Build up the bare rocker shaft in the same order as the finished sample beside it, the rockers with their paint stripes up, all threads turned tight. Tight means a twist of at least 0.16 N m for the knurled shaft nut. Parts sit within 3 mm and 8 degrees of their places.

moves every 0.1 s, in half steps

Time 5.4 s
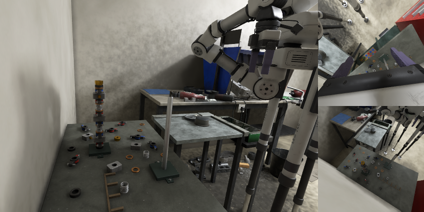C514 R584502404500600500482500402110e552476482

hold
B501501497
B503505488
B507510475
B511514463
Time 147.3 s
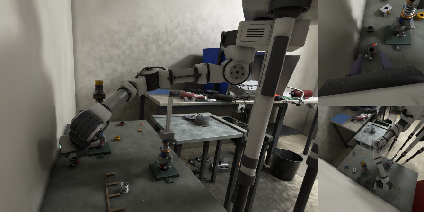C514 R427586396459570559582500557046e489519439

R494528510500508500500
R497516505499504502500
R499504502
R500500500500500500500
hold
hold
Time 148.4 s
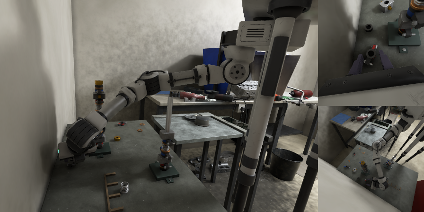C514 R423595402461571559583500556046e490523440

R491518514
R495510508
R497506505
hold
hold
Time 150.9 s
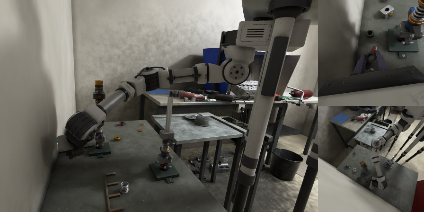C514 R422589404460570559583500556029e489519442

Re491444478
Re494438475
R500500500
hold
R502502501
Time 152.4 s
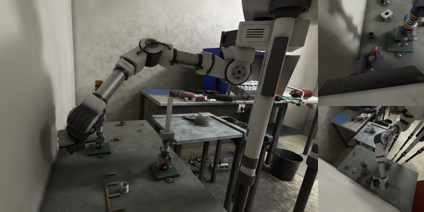C514 R423581402459571557581500558029e489491429

R513400480500486500500e502462549
R511392483502484501500e509444541
R510390485502482501500e511448542
R507390488500480500500e515448545
R505390496500480500500e515458552
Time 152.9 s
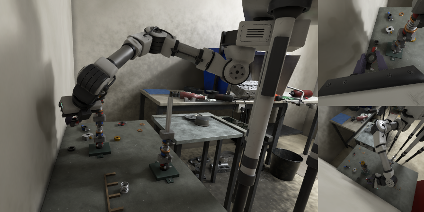C514 R426552397450571550570500571029e491478442

R503390502500480500500e514468556
R505392508500478500500e517472563
R505392515502476501500e520478567
R507392523502476501500e520486569
R509396534500476500500e526484575
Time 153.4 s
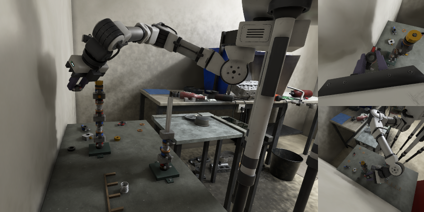C514 R428523401440571538553499584029e496471459

R513404543500476500500e530488580
R521414556500476500500e538494590
R528426567500476500500e551490596
R538446578500476500500e557506604
R546466585500476500500e560532611
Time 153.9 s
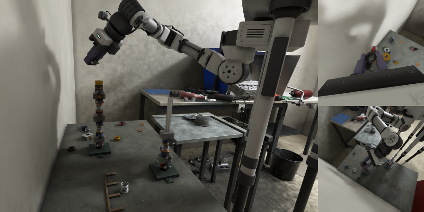C514 R436503418433571523533500595029e508469484

R552490590500476500500e571542613
R556512587500476500500
R559530582500476500500
R560542578501474498500
R559552575501474498500
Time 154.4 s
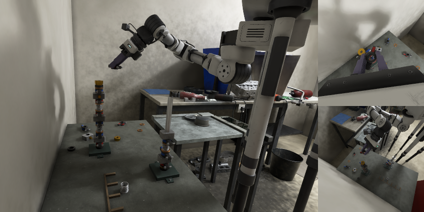C514 R452509441429570508510499600029e532482512

R558560569500476500500
R556566566498478499500
R556570561499478497500
R555574558501478498500
R554578553500478500500
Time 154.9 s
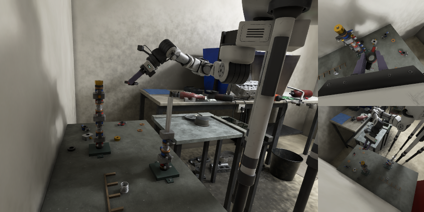C514 R467528457430571493488499599029e564503526

R552582549500478500500
R550584548500480500500
R548586544500482500500
R545590540498482499500
R542594538499482497500
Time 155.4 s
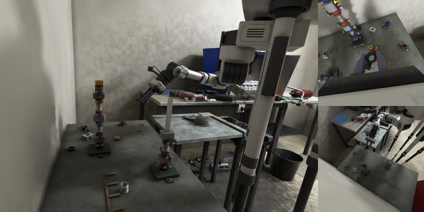C514 R481552469432571480471500596029e596522523

R539596536501486498500
R535600531500492500500
R531602526500496500500
R525604520
R518604516
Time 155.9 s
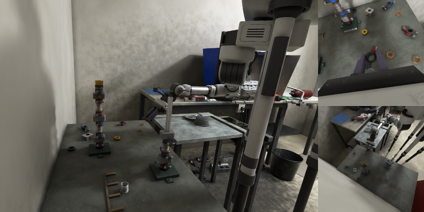C514 R489579476434571476465499594029e614533515

R512598510
R507586504
R503564502
R502544501
R500524500
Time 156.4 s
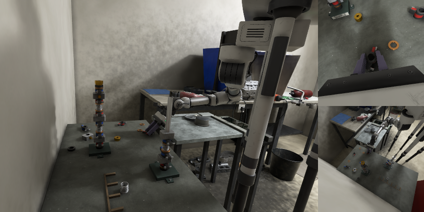C514 R490598477434571476465499594029e616541510

hold
hold
hold
hold
R500500500500500500519
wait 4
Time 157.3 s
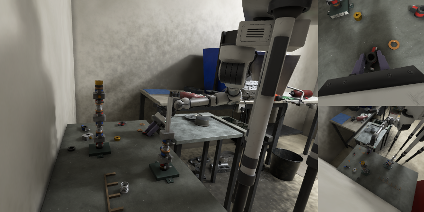C514 R490598477434571476465499594042e615541510

hold
R502496501
R511476505
R521460508500498500500
R517466506500488500500
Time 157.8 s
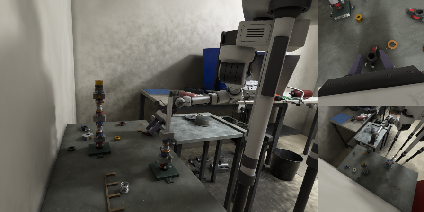C514 R493593478434571476465499593048e618537511

R505484503500478500500
R497494501500474500500
R497496501500470500500
R498494499500466500500
R496494500500464500500
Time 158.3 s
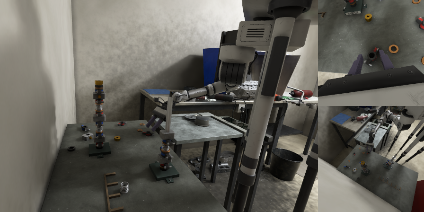C514 R493591478443571460442499582048e611524519

R496496500500464500500
R496498500500464500500
R497498498500462500500
R497498498500462500500
R496498500500462500500
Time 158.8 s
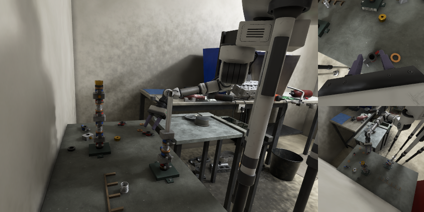C514 R492590478460571443418499557048e602526521

R497500498500462500500
R497498498500464500500
R497498498500464500500
R497500501500464500500
R497500501500464500500
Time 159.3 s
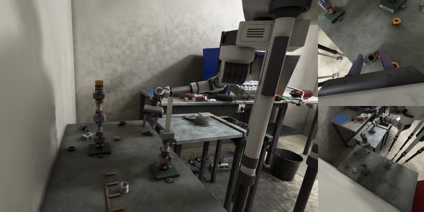C514 R491589478481571432403499526048e589527523

R496500500500462500500
R497500498501462498500
R498500499501464498500
R497500501500464500500
R497500501500464500500
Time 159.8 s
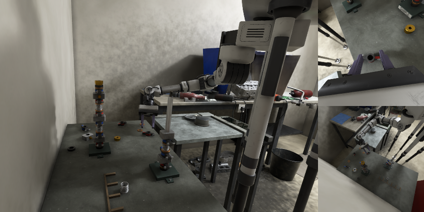C514 R490589478506571430400500492048e574527524

R497500501500464500500
R497500501500462500500
R497500501501462498500
R497500501501464498500
R496502502500464500500
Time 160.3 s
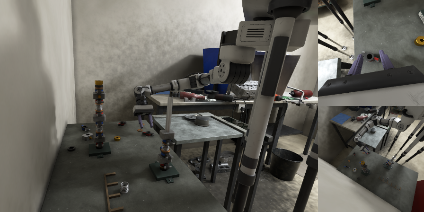C514 R489589478530571436409501458048e559525523

R496502502500464500500
R496500500500462500500
R496500500500462500500
R497500501500464500500
R497502501502464501500
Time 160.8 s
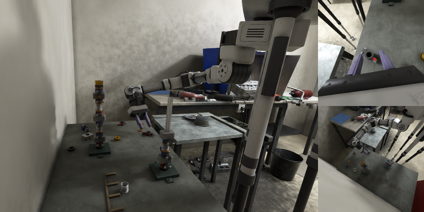C514 R488589478550571449428500430048e545523519

R496502500502462501500e450476483
R494500501500462500500e448466481
R494500501501464498500e453470480
R494500501500464500500e454472478
R494500501500464500500e451466476
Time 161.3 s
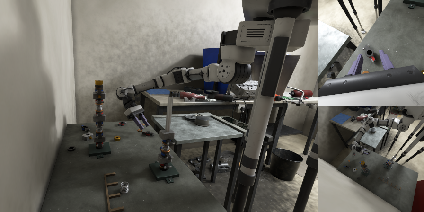C514 R487589478564571470456500410048e532516514

R494500501500464500500
R494502501500468500500
R493500503500474500500
R494500501500480500500
R497500501500488500500
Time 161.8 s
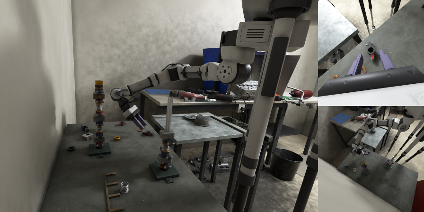C514 R485589479570571488482500402048e524513509

hold
hold
hold
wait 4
R511512497502496501500
R523524498502494501500
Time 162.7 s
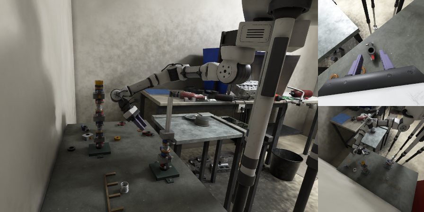C514 R487591478570571491486501401048e524513509

R528532496500494500500
R530532498500496500500
R525526497
R518516497
R511510497
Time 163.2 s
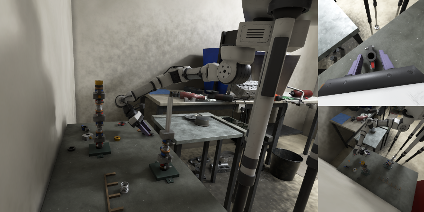C514 R493597478570571492488501401048e527516511

R506506499
hold
R502500501
R502500501500500500460
R499500502500500500460
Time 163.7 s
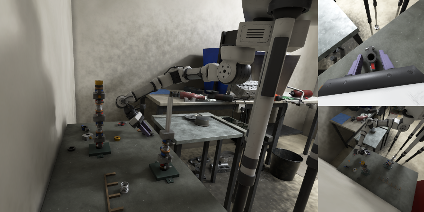C514 R494598478570571492488501401048e528516511

R500500500500500500460
R500500500
R500500500500500500460
hold
hold
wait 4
